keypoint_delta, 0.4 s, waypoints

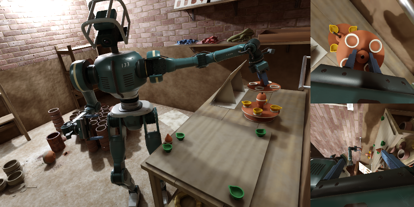R -372 472 786, 97 -11 -20, 3 93 -35, 110. L 549 366 891, 38 92 -6, -8 -3 -100, 34. Base. Camera 655, -6 43 90, 99 13 0

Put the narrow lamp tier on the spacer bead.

R500500500 L555489591512499531494498504 B500500500
